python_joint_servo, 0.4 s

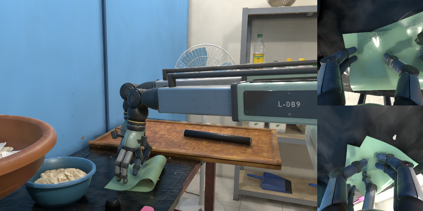R joints -3 85 256 7 -92 142, 695 -103 28, -11 12 -99, -75 -66 1, 18, tips 0 -14 140, 12 22 144, -12 19 143. L joints -19 85 210 -9 -81 106, 669 -1 23, 11 13 -99, -7 -99 -14, 61, tips 0 40 146, 12 -38 146, -12 -38 147. Torso joints 563. Camera 256 807 415, 35 -92 -18, -93 -36 0
right.servo_j([-0.057, 1.491, 0.256, 0.124, -1.599, 2.472])
right.gripper.move(0.018)
right.move_thumb(0.000, -0.014, 0.140)
right.move_index(0.012, 0.022, 0.144)
right.move_middle(-0.012, 0.019, 0.143)
left.servo_j([-0.331, 1.477, 0.210, -0.164, -1.421, 1.845])
left.gripper.move(0.061)
left.move_thumb(0.000, 0.040, 0.146)
left.move_index(0.012, -0.038, 0.146)
left.move_middle(-0.012, -0.038, 0.147)
torso.move(0.563)

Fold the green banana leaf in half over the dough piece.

right.servo_j([-0.040, 1.501, 0.245, 0.221, -1.480, 2.250])
right.gripper.move(0.044)
right.move_thumb(0.000, -0.031, 0.145)
right.move_index(0.012, 0.030, 0.146)
right.move_middle(-0.012, 0.030, 0.146)
left.servo_j([-0.335, 1.470, 0.211, -0.177, -1.421, 1.850])
left.gripper.move(0.065)
left.move_thumb(0.000, 0.043, 0.146)
